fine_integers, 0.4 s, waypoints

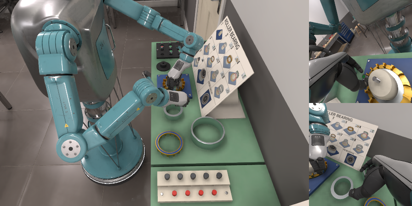R 419 -225 976, 0 43 -91, 100 0 0, 42, tips 15 7 124, 15 86 125, 7 44 74. L 427 -55 909, -1 0 -100, 67 74 -1, 16, tips 14 -25 124, 16 -67 126, 7 -44 71. Base. Camera 357 -808 1637, -3 67 -75, 100 0 -4
41908,-22543,97552,-19767,-19813,-4436,4237,1484,730,12433,1480,8566,12533,658,4369,7421,42688,-5470,90910,-11227,-29291,61,1572,1396,-2503,12399,1555,-6742,12585,668,-4408,7112,0,0,0

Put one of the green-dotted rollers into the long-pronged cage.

41897,-22517,97571,-19769,-19816,-4435,4231,1480,740,12434,1473,8585,12532,660,4385,7365,42357,-2090,95289,-11074,-29354,51,1964,1600,-2242,12458,1555,-7041,12585,569,-4399,7346,-2,5,1
